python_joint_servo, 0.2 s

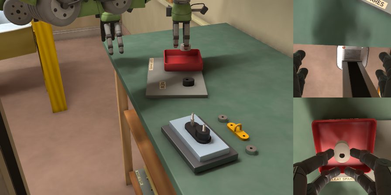R joints -27 36 38 27 136 126 -88, 594 69 92, 0 0 -100, -34 -94 0, 25, tips 18 -20 147, 18 21 147, -18 11 144, -18 -11 144. L joints -9 -54 87 82 113 156 -148, 356 155 96, 0 0 -100, 0 -100 0, 126, tips 18 74 147, 18 -74 147, -18 -74 147, -18 74 147. Torso joints 840. Base. Camera 168 -927 491, 24 83 -50, 95 -30 -3
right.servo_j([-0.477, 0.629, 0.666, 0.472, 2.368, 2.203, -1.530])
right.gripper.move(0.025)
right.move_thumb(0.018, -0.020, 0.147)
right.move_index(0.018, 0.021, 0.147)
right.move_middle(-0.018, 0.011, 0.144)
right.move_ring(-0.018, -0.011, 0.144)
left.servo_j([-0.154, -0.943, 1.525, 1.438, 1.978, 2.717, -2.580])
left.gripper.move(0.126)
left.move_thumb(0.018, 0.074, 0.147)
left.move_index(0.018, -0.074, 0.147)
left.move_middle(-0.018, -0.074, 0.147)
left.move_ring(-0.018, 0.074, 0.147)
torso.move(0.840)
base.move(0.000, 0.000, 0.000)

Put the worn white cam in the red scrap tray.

right.servo_j([-0.476, 0.611, 0.666, 0.485, 2.374, 2.192, -1.524])
right.gripper.move(0.010)
right.move_thumb(0.018, -0.017, 0.146)
right.move_index(0.018, 0.016, 0.146)
right.move_middle(-0.018, 0.016, 0.146)
right.move_ring(-0.018, -0.016, 0.146)
left.servo_j([-0.154, -0.942, 1.526, 1.436, 1.978, 2.717, -2.581])
